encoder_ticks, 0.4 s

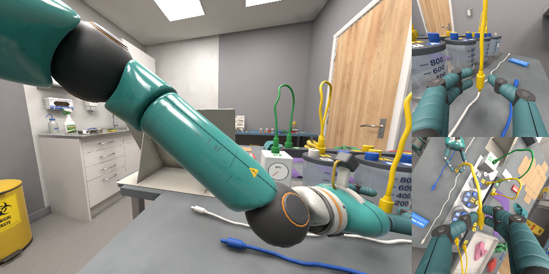R joints 135 71 -116 52 139 -88 -29, 569 -357 412, 27 31 -91, 76 51 40, 7, tips 0 -12 144, 12 11 146, -12 13 146. L joints 97 19 -111 90 -41 -41 -129, 490 -224 89, 49 -86 -14, -87 -49 1, 26, tips 0 22 145, 12 -21 147, -12 -21 147. Torso joints 477. Base. Camera 198 22 241, 96 24 -14, 24 -97 0
3585,2851,730,2643,3628,1048,1715,7,0,-12,144,12,11,146,-12,13,146,3149,2263,784,3071,1582,1577,585,26,0,22,145,12,-21,147,-12,-21,147,477,0,0,2048

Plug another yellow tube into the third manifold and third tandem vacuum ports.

3584,2851,730,2642,3629,1047,1715,0,0,14,129,12,-10,136,-12,-9,136,3176,2267,775,3082,1630,1601,571,13,0,15,146,12,-14,147,-12,-13,147,477,0,0,2048
